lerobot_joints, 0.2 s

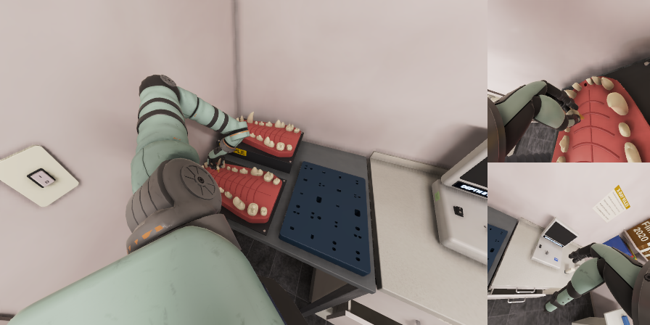R joints 142 64 -92 80 -108 112 -171, 429 -172 624, 0 0 -100, 100 0 0, 81, tips 13 -10 103, 18 89 104, 3 90 105. L joints 45 99 -84 98 -122 102 -44, 214 587 76, 0 -1 -100, 93 -37 1, 7, tips 13 -28 104, 20 -46 106, 5 -49 105. Torso joints 442. Base. Head 58 44. Camera 36 72 608, 38 62 -69, 85 -52 0
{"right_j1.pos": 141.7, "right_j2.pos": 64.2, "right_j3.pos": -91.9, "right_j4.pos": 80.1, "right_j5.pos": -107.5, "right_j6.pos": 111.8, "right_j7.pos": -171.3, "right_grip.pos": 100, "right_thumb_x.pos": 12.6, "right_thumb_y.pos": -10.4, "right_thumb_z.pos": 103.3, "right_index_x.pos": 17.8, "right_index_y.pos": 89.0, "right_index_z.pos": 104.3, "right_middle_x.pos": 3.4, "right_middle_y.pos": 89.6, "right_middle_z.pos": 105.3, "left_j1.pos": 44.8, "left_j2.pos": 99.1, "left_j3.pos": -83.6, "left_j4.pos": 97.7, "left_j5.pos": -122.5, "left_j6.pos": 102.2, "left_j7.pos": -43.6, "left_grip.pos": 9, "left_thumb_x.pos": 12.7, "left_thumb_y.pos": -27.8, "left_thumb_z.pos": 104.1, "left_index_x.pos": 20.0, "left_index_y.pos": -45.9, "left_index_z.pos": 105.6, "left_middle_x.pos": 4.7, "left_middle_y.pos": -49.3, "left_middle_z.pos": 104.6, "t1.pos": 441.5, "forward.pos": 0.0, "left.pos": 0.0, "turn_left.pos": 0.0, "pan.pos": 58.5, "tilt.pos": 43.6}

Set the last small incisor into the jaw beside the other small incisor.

{"right_j1.pos": 141.7, "right_j2.pos": 64.2, "right_j3.pos": -91.9, "right_j4.pos": 80.1, "right_j5.pos": -107.5, "right_j6.pos": 111.8, "right_j7.pos": -171.3, "right_grip.pos": 100, "right_thumb_x.pos": 12.6, "right_thumb_y.pos": -10.3, "right_thumb_z.pos": 103.3, "right_index_x.pos": 17.8, "right_index_y.pos": 89.0, "right_index_z.pos": 104.3, "right_middle_x.pos": 3.4, "right_middle_y.pos": 89.6, "right_middle_z.pos": 105.3, "left_j1.pos": 42.1, "left_j2.pos": 103.1, "left_j3.pos": -84.9, "left_j4.pos": 100.6, "left_j5.pos": -125.6, "left_j6.pos": 95.4, "left_j7.pos": -47.6, "left_grip.pos": 0, "left_thumb_x.pos": 13.6, "left_thumb_y.pos": -36.3, "left_thumb_z.pos": 101.8, "left_index_x.pos": 19.7, "left_index_y.pos": -41.6, "left_index_z.pos": 104.4, "left_middle_x.pos": 4.7, "left_middle_y.pos": -45.9, "left_middle_z.pos": 103.0, "t1.pos": 441.5, "forward.pos": 0.1, "left.pos": 0.0, "turn_left.pos": 0.0, "pan.pos": 58.4, "tilt.pos": 43.6}
